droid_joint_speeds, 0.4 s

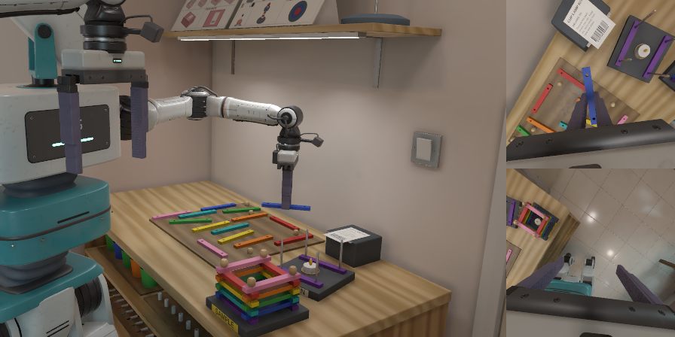R joints 137 31 -99 101 -48 98 -110, 356 -110 406, 0 0 -100, 0 -100 0, 128. L joints 61 95 -65 89 -88 86 13, 344 599 145, 0 0 -100, 31 -95 0, 17. Torso joints 385. Base. Camera 925 -667 572, -47 85 -23, 87 49 3

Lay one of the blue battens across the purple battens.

[0.00, 0.00, 0.00, 0.00, 0.00, 0.00, 0.00, 0.00, 0.09, -0.49, 0.16, -0.10, -0.23, 0.25, 1.07, 1.00, 0.000, 0.000, 0.000, 0.000]
